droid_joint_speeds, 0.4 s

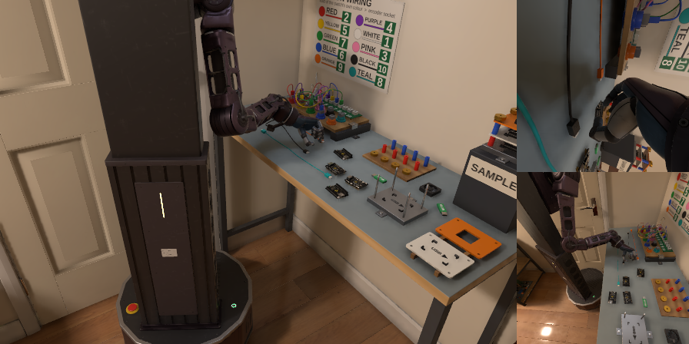R joints -32 3 33 111 -40 -68 19, 106 -483 827, -60 -47 -64, 62 -78 -1, 13, tips 15 21 91, 14 57 91, 5 36 63, -8 34 56, -18 33 50. Torso joints 766. Base. Camera -1058 -228 1446, 85 -4 -53, -4 -100 1

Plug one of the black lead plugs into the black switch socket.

[0.09, -0.02, -0.06, -0.07, -0.10, 0.00, 0.04, 0.85, 0.000, 0.000, 0.000, 0.000, 0.000, 0.000, 0.000, 0.000, 0.000, 0.000, 0.000, 0.000, 0.000, 0.000, 0.000, 0.000, 0.000, 0.000, 0.000]
